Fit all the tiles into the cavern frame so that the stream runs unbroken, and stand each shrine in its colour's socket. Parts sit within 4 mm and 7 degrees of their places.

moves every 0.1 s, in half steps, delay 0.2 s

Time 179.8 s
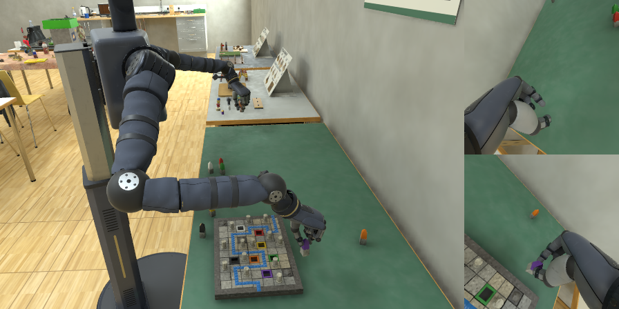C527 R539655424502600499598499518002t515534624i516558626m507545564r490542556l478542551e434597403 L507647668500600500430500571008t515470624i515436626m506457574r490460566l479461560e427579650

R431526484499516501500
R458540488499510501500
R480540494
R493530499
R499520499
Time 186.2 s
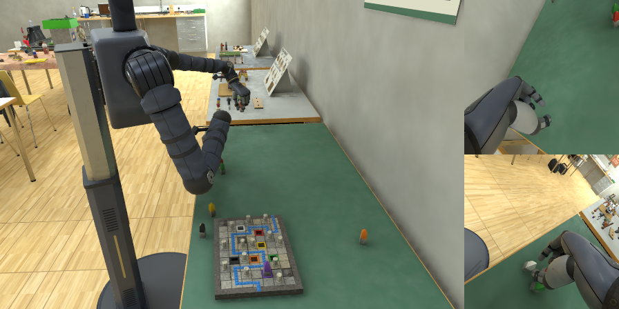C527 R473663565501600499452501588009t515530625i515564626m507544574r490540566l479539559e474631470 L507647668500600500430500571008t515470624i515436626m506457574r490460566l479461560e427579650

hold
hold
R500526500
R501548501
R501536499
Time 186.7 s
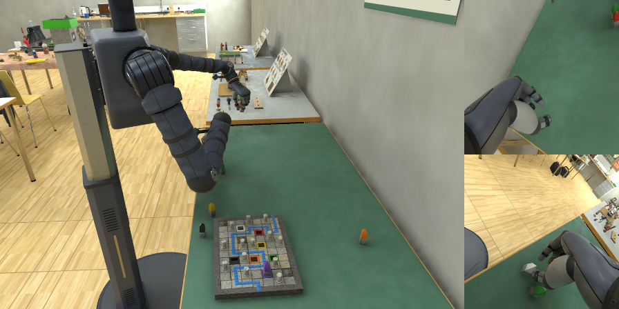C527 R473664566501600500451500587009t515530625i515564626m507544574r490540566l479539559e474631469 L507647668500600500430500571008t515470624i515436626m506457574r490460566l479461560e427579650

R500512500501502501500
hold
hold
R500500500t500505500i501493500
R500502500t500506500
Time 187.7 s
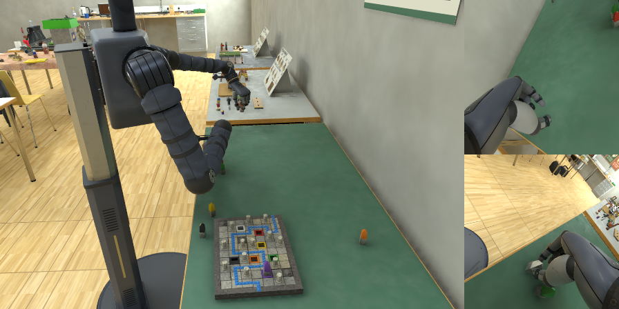C527 R473671566500600500452500588004t515532625i516559626m507544574r490540566l479539559e473631469 L507647668500600500430500571008t515470624i515436626m506457574r490460566l479461560e427579650

Ri503483493m500500497r500500497
R501498499m500500497r500500497l501501498
R503488494m500500497l501501498
R504472484500502500500m500500497r500500497l501501498
R512450460500506500500m500500497r500500497l500500498
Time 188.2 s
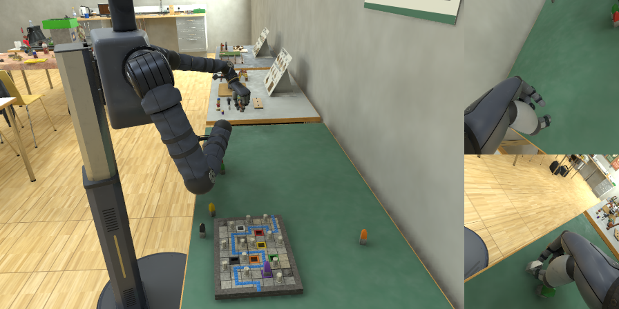C527 R473671565500600500452500588002t515533624i516557626m507544570r490540562l479540556e473631468 L507647668500600500430500571008t515470624i515436626m506457574r490460566l479461560e427579650

R519434434500510500500
R526444410500512500500m500500497r500501497l500500498
R530464391500514500500e495476395
R533482383499516501500m500500497l500501498e485466383
R535496381499516501500e481454378
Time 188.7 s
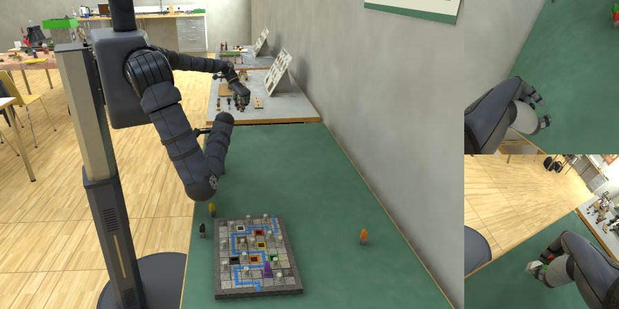C527 R478658549500600501459499591002t515533624i516557626m507544566r490541558l479540553e475628455 L507647668500600500430500571008t515470624i515436626m506457574r490460566l479461560e427579650

R535502381500516500500m500501498r500501499l500501499e480442377
R533502380500516500500e477428380
R535500381500516500500e478412387
R535500381500516500500e481398395
R533500383500516500500
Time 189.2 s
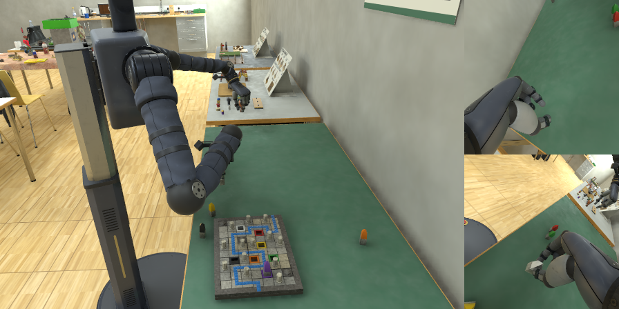C527 R489656513500600501476499597003t515533624i516557626m507545563r490542556l478542551e469609416 L507647668500600500430500571008t515470624i515436626m506457574r490460566l479461560e427579650

R532500387500516500500
R527502405500512500500t503519494r499501499
R522502425499510499500e507406465
R519500436499508499500e514410475
R519500436500508500500e492438480
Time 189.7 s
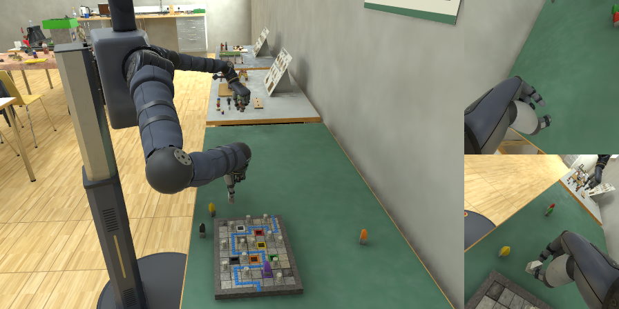C527 R496656487500600502488498599003t515534624i516557626m507545563r490543556l478542551e468583398 L507647668500600500430500571008t515470624i515436626m506457574r490460566l479461560e427579650

R522502431500510500500e441496485
R519506428499510501500e407538491
R512516446497506500500e426548502
R506528472499504499500e459544510
R504532490e484532510
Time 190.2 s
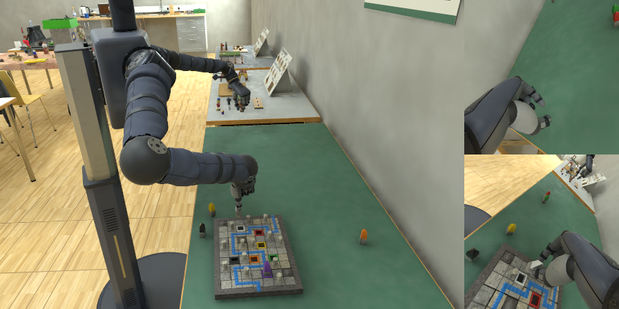C527 R502657469501600502496498600002t515534624i516558626m507545563r490543556l478542551e458574393 L507647668500600500430500571008t515470624i515436626m506457574r490460566l479461560e427579650

R503530497499500501500
R500520500
R497512500
hold
R500502500
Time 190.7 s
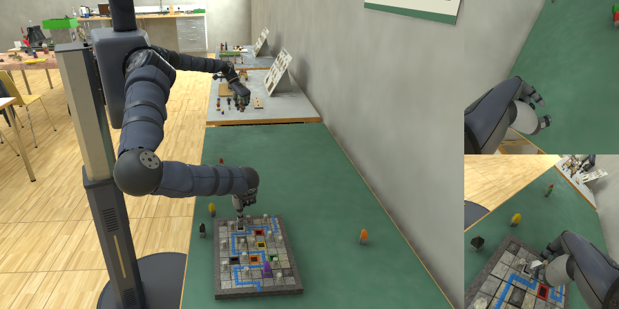C527 R503664467501600502497498600002t515534624i516558626m507545563r490543556l478542551e453582395 L507647668500600500430500571008t515470624i515436626m506457574r490460566l479461560e427579650

hold
hold
hold
R503500500499502501500
R504502501
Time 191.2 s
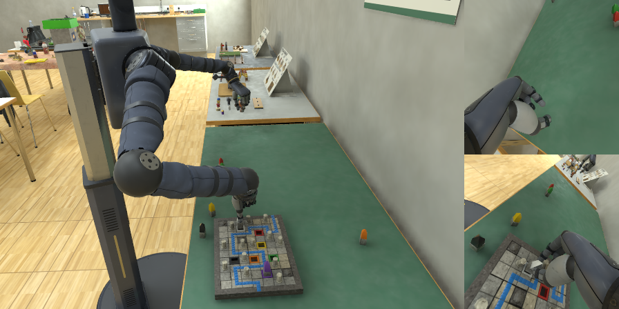C527 R502665467501600502497499600002t515534624i516558626m507545563r490543556l478542551e453582395 L507647668500600500430500571008t515470624i515436626m506457574r490460566l479461560e427579650

R503506500
R501510501
R500510500
R500510500
R500510500
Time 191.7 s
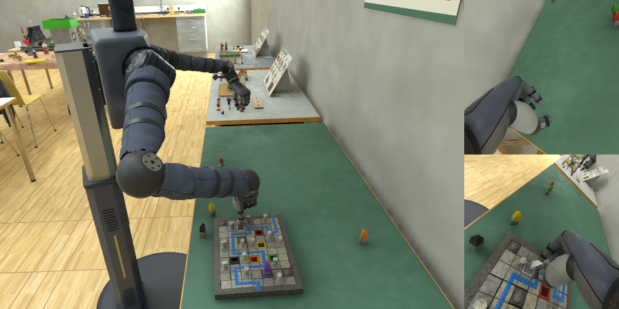C527 R503666467500600501498499600002t515534624i516558626m507545563r490543556l478542551e454583396 L507647668500600500430500571008t515470624i515436626m506457574r490460566l479461560e427579650

R500508500
hold
hold
R500500500t503517494i503484494
Rt501508498i501492498
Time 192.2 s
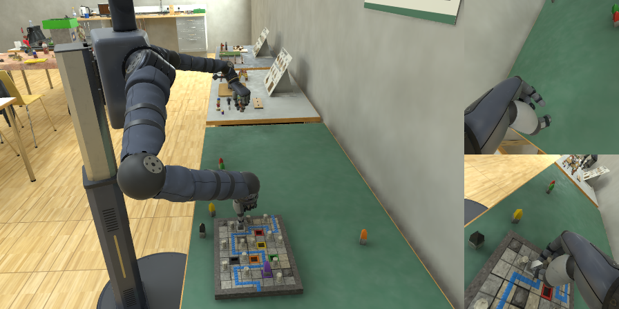C527 R503668467500600501498499600002t515534624i516558626m507545563r490543556l478542551e454584396 L507647668500600500430500571008t515470624i515436626m506457574r490460566l479461560e427579650

Rt500499500i499500500
Rt500498500i499501500
Rt500497500i500502500
Rt500497500i500504500
Rt500497499i499505499m500499503r500499502l500499502
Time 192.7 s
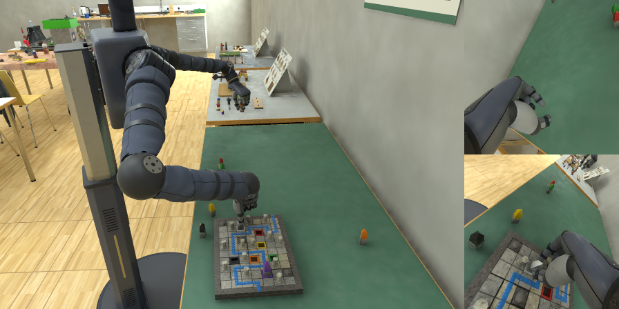C527 R503668467500600501498499600006t515531625i516560626m507545563r490543556l478542551e454584396 L507647668500600500430500571008t515470624i515436626m506457574r490460566l479461560e427579650

Rt500499500i499504499m500500504r500499504l500499503
Rm500499508r501497505l501497504
Rm500499504r500499506l501499505
Rm499500502r500500504
R500492500i500499500m499500502r500500504l500500503
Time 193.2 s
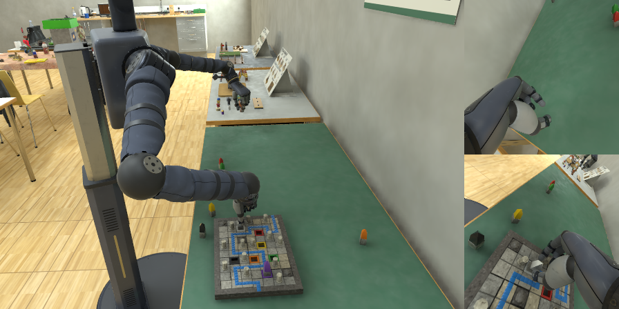C527 R503668467500600501498499600010t515529625i515565625m507544569r490540561l479539555e454584396 L507647668500600500430500571008t515470624i515436626m506457574r490460566l479461560e427579650

R500478500r500500502
R497460503500498500500r500500502l500500502
R493444507500496500500m500500502
R477450522500484500500m500500502r500500501
R456474544499468501500m500500502
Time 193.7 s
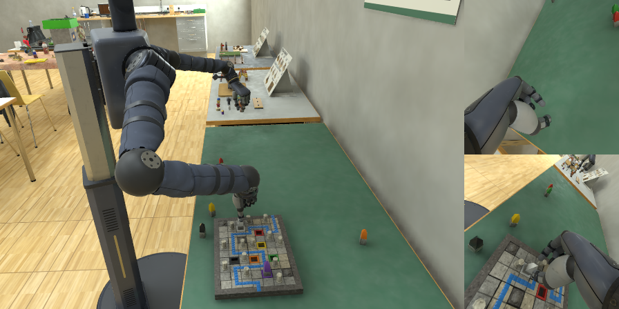C527 R503660468501600501497499600009t515529625i515564625m506544571r490541565l478539559e453580394 L507647668500600500430500571008t515470624i515436626m506457574r490460566l479461560e427579650

R440492562499456501500m500500502
R427498575500446500500
R426506573500446500500e531564531
R433522566500452500500e505596542
R449532551501464501500
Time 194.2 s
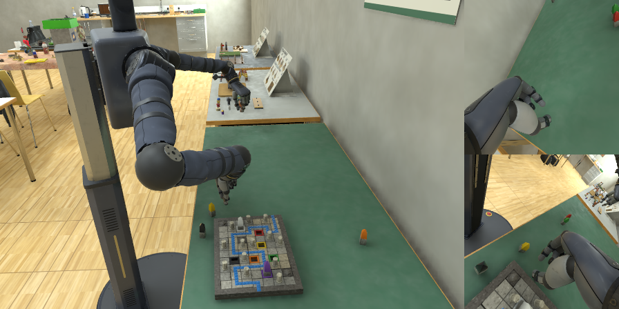C527 R488657482500600500461500592009t515529625i515564625m506543574r490541566l478539559e464579396 L507647668500600500430500571008t515470624i515436626m506457574r490460566l479461560e427579650

R472532528501478501500
R489524511500490500500
R496510504
hold
R500500500
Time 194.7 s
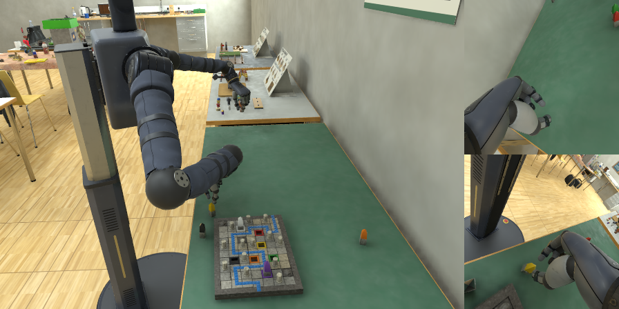C527 R478664491500600500440501580009t515529625i515564625m506543574r490541566l478539559e464597404 L507647668500600500430500571008t515470624i515436626m506457574r490460566l479461560e427579650

hold
R500514500
R500540500501498501500
R500544500
R500524500500498500500
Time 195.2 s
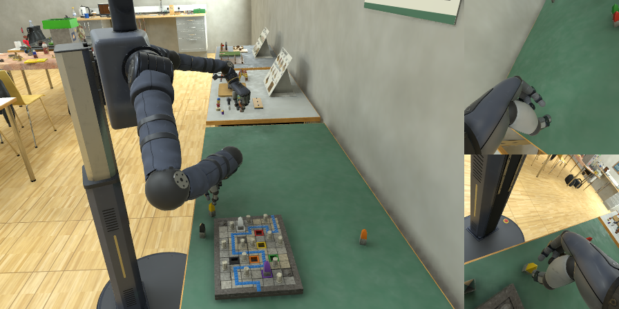C527 R478668491500600500439500580009t515529625i515564625m506543574r490541566l478539559e463599406 L507647668500600500430500571008t515470624i515436626m506457574r490460566l479461560e427579650

hold
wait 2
Rt500506500i500496500
R500502500
Rt500506500i500495500
R500502500i500495500
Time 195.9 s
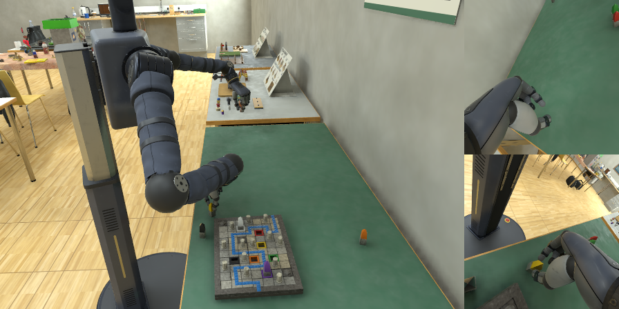C527 R478671491500600500439500579008t515530625i515563625m506543574r490541566l478539559e463601407 L507647668500600500430500571008t515470624i515436626m506457574r490460566l479461560e427579650

Rt501506498i501494498
Rt501513496i502489496m500500497r500500497l501500498
Rt502519493i503484494
Ri503485494m500500497r500500497l501500497
R500498500t502518493i503484494m500500497r500500497
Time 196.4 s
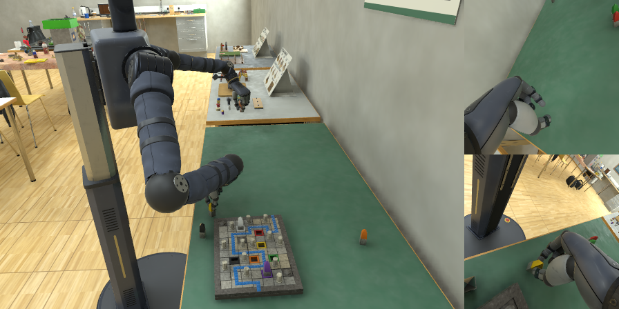C527 R478671491500600500439500579002t515534625i516559625m506544574r490541565l478539559e463601407 L507647668500600500430500571008t515470624i515436626m506457574r490460566l479461560e427579650

R503490497500502500500t502517494i502483494m500500497l501500498
R509476489500504500500m500500497r500500497l500500498
R523454472500510500500
R538438456500518500500m500500497r500501497l500500498
R544440448500522500500e513406456
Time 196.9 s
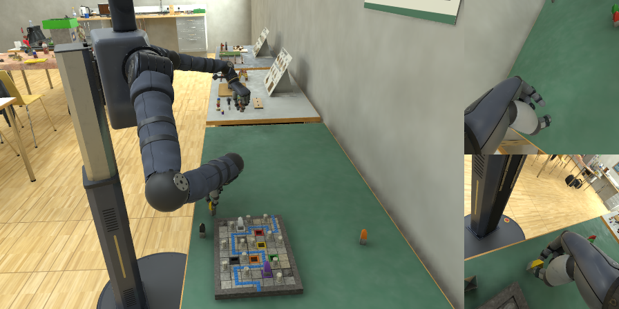C527 R479669490500600500440500580001t515536624i516560625m506544568r490540561l479540555e463599405 L507647668500600500430500571008t515470624i515436626m506457574r490460566l479461560e427579650

R547448445500522500500m500500497r500501497l500501498e510404462
R550454442500522500500e503410469
R557466438500526500500m500501497r500501498l500501498e476446479
R564476428500528500500e439498487
R570486417500532500500e419546501
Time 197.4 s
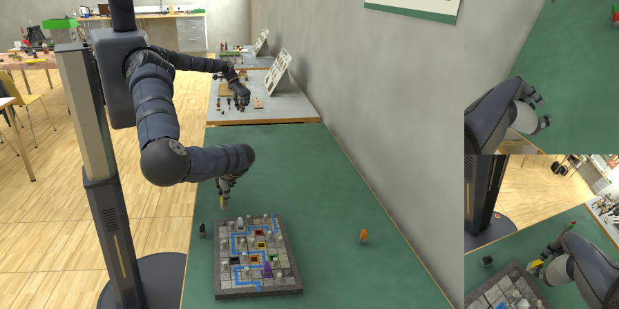C527 R493653475500600500459500591001t515536624i516560625m506544565r490541557l478540552e464573394 L507647668500600500430500571008t515470624i515436626m506457574r490460566l479461560e427579650

R573496411500534500500e432558511
R570508417500532500500
R564520425500530500500
R548540444499524499500
R531558463499514499500
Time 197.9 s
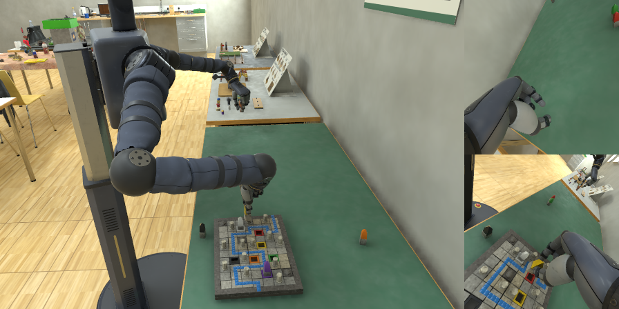C527 R512651453500600502487498599001t515536624i516560626m506545563r490542556l478541551e451583395 L507647668500600500430500571008t515470624i515436626m506457574r490460566l479461560e427579650

R516556482499506499500
R504538493
R500522500
R499514501
R500508500
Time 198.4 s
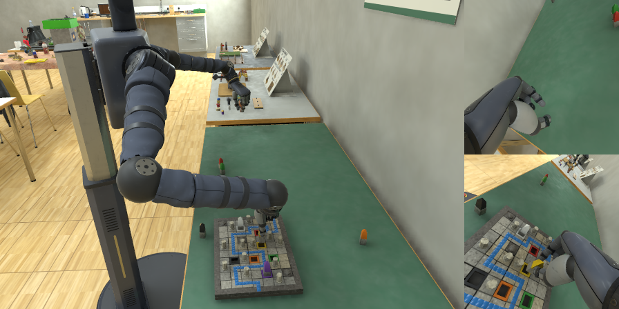C527 R518663446501600501497499600001t515536624i516560626m506545563r490542556l478541551e453588397 L507647668500600500430500571008t515470624i515436626m506457574r490460566l479461560e427579650

hold
hold
hold
R499500499504500501500
R499500499507500501500
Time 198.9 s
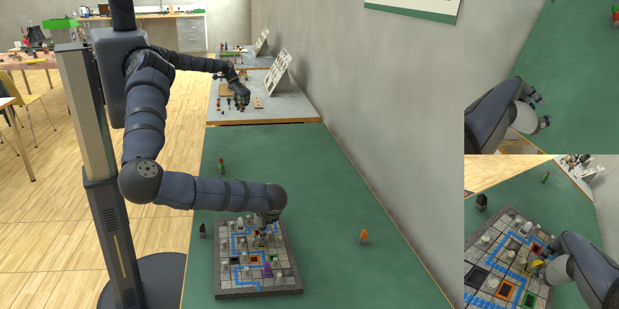C527 R518665446501600501497499600001t515536624i516560626m506545563r490542556l478541551e453588398 L507647668500600500430500571008t515470624i515436626m506457574r490460566l479461560e427579650

R500504497504500501500
R500508500
R500510500
R500510500
R500510500
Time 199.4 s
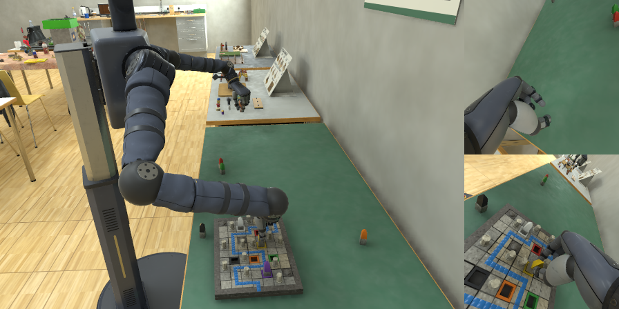C527 R518666446500600504497496600001t515536624i516560626m506545563r490542556l478541551e453590399 L507647668500600500430500571008t515470624i515436626m506457574r490460566l479461560e427579650

R500510500
hold
R500502500
hold
hold
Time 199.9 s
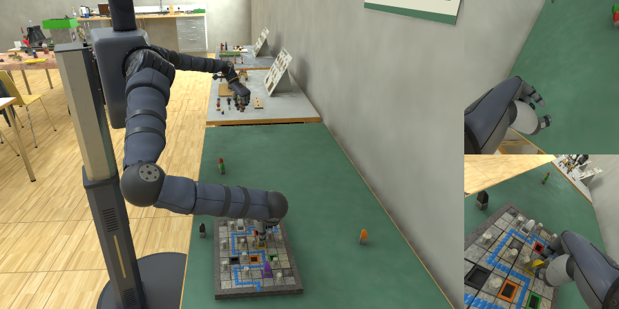C527 R518668446500600504497496600001t515536624i516560626m506545563r490542556l478541551e453591399 L507647668500600500430500571008t515470624i515436626m506457574r490460566l479461560e427579650

Rt502511497i502488496l500501500
Rt500503499i500497499l500501500
Rt500499500i500501500l500499500
Rt500498500i500503500l500499500
Rt500497500i499503500
Rt500497500i499503500
Rt500497500m500500501r500500501
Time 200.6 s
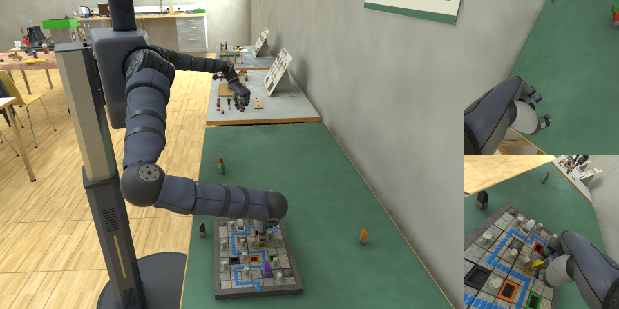C527 R518668446500600504497496600005t514533625i516562626m506545563r490542556l478540551e453591399 L507647668500600500430500571008t515470624i515436626m506457574r490460566l479461560e427579650

Rm500500502r500498503l501500502
Rm500499507r500498506l501499505
Ri500499500m500499505l501499504
R500496500m500499507e504492496
R500484500m500500505r500500502l500500502
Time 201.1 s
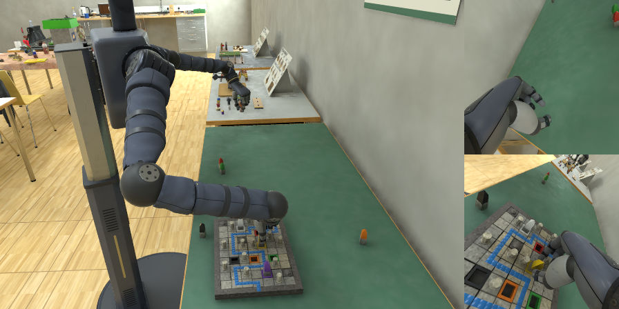C527 R518668446500600504497496600009t514530624i515565626m507544567r491540560l479540554e453591399 L507647668500600500430500571008t515470624i515436626m506457574r490460566l479461560e427579650

R499468501m500500505r500500502
R496452507l500500502
R493448521500498500500r500500502l500500502
R488466548500496500500r500500502
R483488576500494500500l500500502
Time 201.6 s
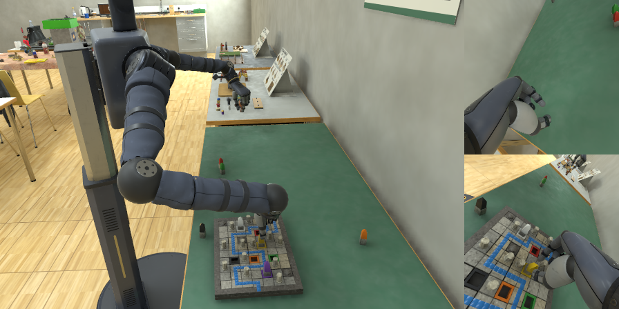C527 R517660447500600504497496600008t514530624i515564626m507543574r490540564l478539557e452586397 L507647668500600500430500571008t515470624i515436626m506457574r490460566l479461560e427579650

R475498600500492500500e531500503
R471500616500490500500
R470498623500490500500
R470498623500492500500
R468498621500492500500e534568545
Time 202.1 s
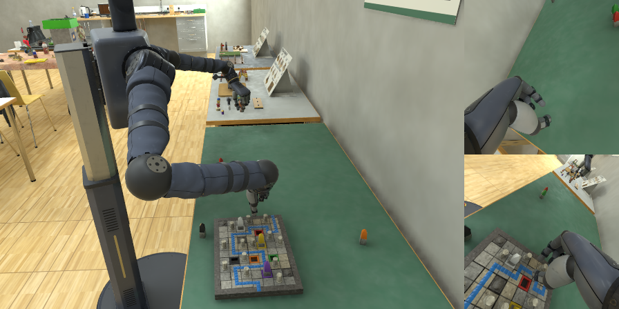C527 R511658472499600503489497599008t514530624i515564626m507544574r490540565l478539560e462588399 L507647668500600500430500571008t515470624i515436626m506457574r490460566l479461560e427579650

R468500624500492500500e528586562
R470500626501490499500e526590575
R470498623501490499500e526586586
R470498623500492500500e526582595
R470498623500492500500e526574603
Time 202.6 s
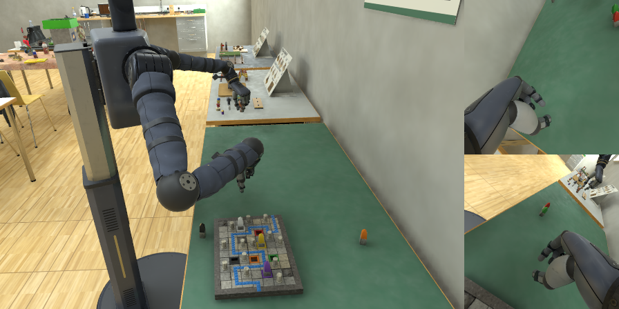C527 R503658503500600502482498598008t514530624i515564626m507544574r490540565l478539560e469605412 L507647668500600500430500571008t515470624i515436626m506457574r490460566l479461560e427579650

R470498623500490500500e525562610
R468498621500490500500e522552613
R468500621500492500500e519542616
R468500621499492499500e516532619
R468498621499490499500e513522619
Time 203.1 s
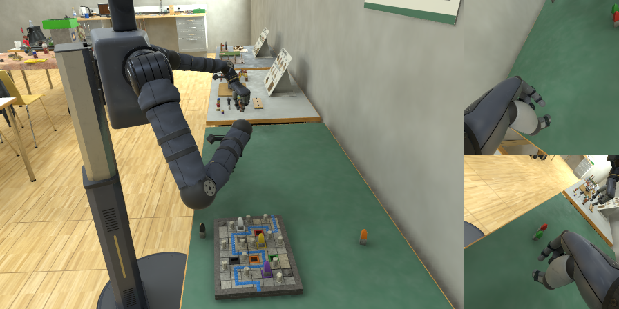C527 R493657540499600501472499596008t514530624i515564626m507544574r490540565l478539560e477626448 L507647668500600500430500571008t515470624i515436626m506457574r490460566l479461560e427579650

R471502616500490500500
R474512599501492499500e519496585
R480522576501496499500e521490558
R490528544
R496526518
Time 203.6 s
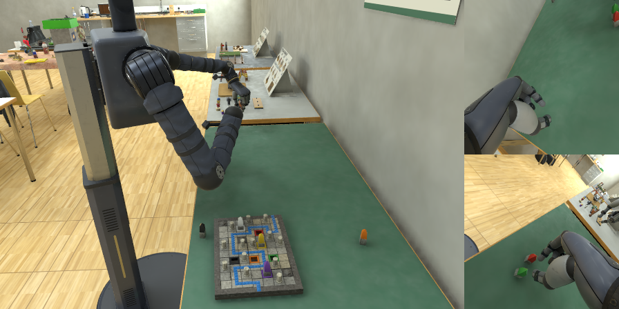C527 R485659570500600499464501593008t514530624i515564626m507544574r490540566l478539560e481627475 L507647668500600500430500571008t515470624i515436626m506457574r490460566l479461560e427579650

R497514503501498501500
R499504499
hold
hold
R501528499
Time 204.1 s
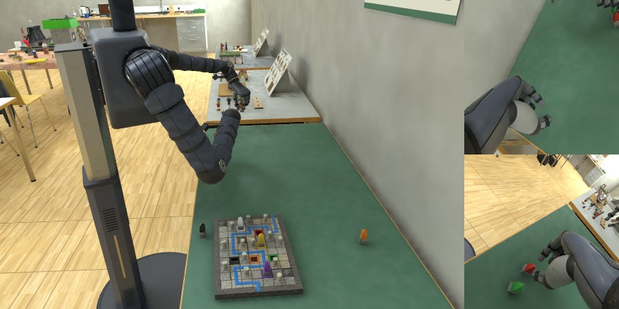C527 R484663575499600500463500593008t514530624i515564626m507544574r490540566l478539560e481628477 L507647668500600500430500571008t515470624i515436626m506457574r490460566l479461560e427579650

R500552497501500499500
R499538499
R500512500
R500500500
hold
